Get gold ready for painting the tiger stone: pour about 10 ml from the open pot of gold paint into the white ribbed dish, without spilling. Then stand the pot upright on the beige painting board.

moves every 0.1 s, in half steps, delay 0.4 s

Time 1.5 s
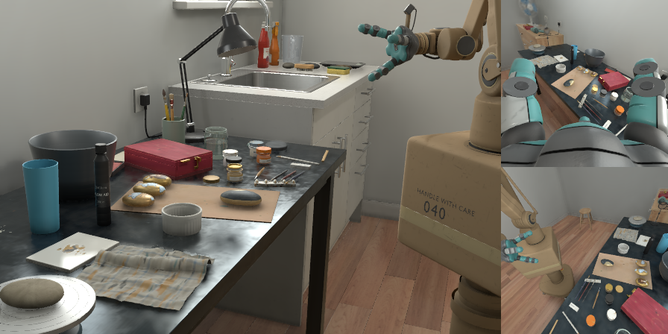C516 R588531653408508462468537587133t500420620i570540620m430540620e646451613

hold
R493504499500500496500t500504500i497498500m503498500
R480512498497500488500t500507500i494496500m506496500
R458522494496500476500t500510500i491495500m509495500
R438534492497500462500t500511499i491495499m509495499
R423544487500498454500t500511499i491495499m509495499
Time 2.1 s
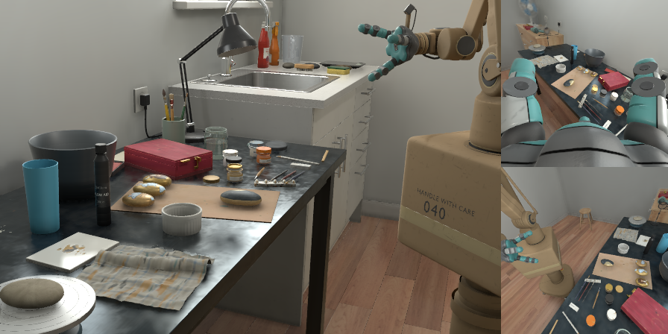C516 R588531653408508462468538587133t500420620i569540620m431540620e646451613

R412552488505498450500t500511499i491495499m509495499
R407554490511498450500t500511500i491495500m509495500
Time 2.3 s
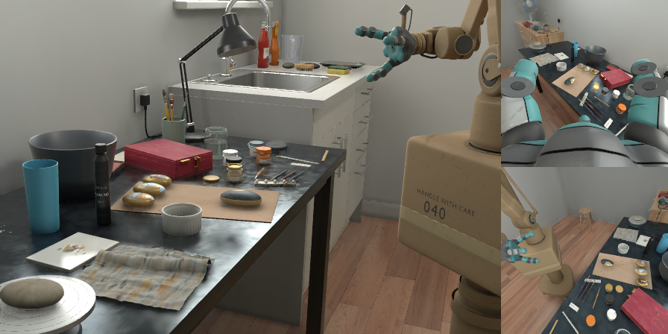C516 R585533653408513462470541586130t500424620i565538620m435538620e645451612

R406556488516498452500t500511500i490494500m510494500
R407556486523500457500t500512500i489494500m511494500
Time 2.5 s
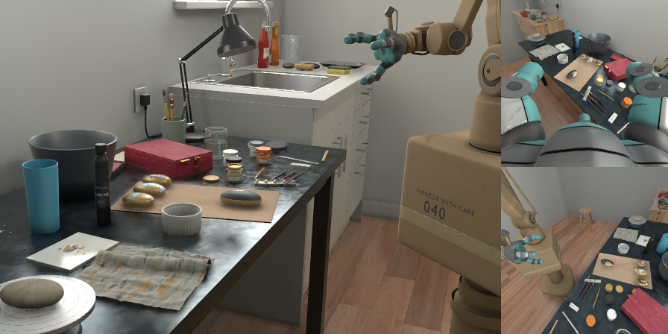C516 R577537652412527461476546586117t500431620i560534620m440534620e643450610

R408556487527500462500t500511500i490494500m510494500
R408558487530498468500t500503500i496498500m504498500
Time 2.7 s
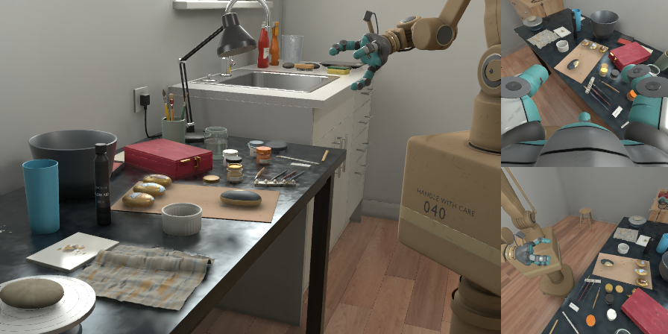C516 R567543651419543461484547587105t500437619i555532619m445532619e640450607

R408560487532498473500t500510499i487493498m513493498
R408560487535500481500t500502500i498499500m502499500
